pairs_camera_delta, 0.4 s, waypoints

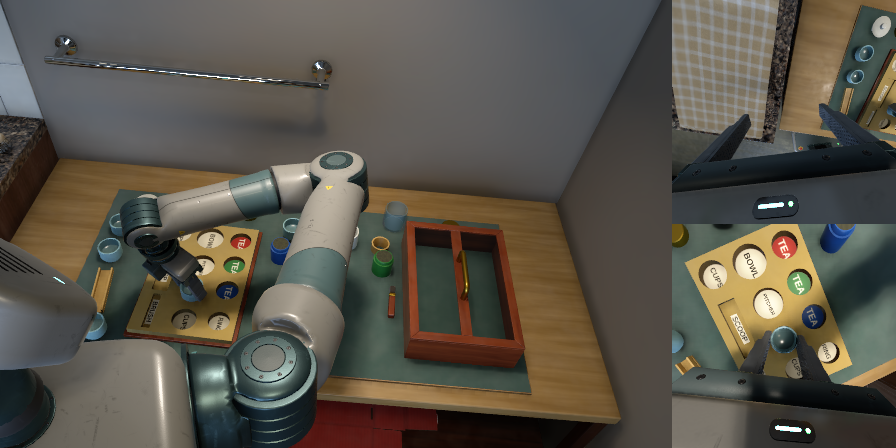R -302 131 1171, 9 51 86, 79 48 -37, 46. L -733 -63 989, -8 68 73, 96 -15 24, 128. Base. Camera 1015, 8 -68 -73

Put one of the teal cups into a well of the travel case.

R: position x=+0 y=-1 z=-1 rotation rx=-0.1 ry=-0.3 rz=-0.2 grip=+15 | L: position x=+0 y=+0 z=+0 | base forward=+0 left=+0 turn_left=+0.0
